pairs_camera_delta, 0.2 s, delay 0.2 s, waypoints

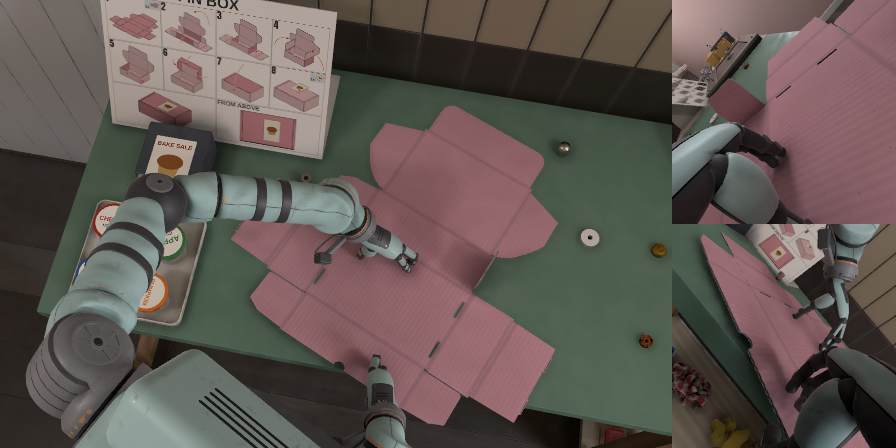R 68 280 1335, 1 19 98, 6 -98 19, 22, tips 13 15 90, 14 63 91, 5 37 63. L 88 67 1406, 1 37 93, -97 -22 10, 75, tips 12 4 105, 18 -85 106, 3 -81 105. Base. Camera 1347, 0 -37 -93

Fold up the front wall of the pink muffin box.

R: position x=+30 y=-56 z=-32 rotation rx=-0.2 ry=+0.0 rz=+0.0 grip=+1 thumb thumb_x=-1 thumb_y=+1 thumb_z=+0 index index_x=-1 index_y=+0 index_z=+0 middle middle_x=+0 middle_y=+0 middle_z=+0 | L: position x=-4 y=+5 z=+13 rotation rx=-0.5 ry=+0.3 rz=+0.2 grip=+4 thumb thumb_x=+1 thumb_y=+1 thumb_z=+0 index index_x=+0 index_y=+1 index_z=+0 middle middle_x=+0 middle_y=-4 middle_z=+1 | base forward=+0 left=+0 turn_left=-0.1
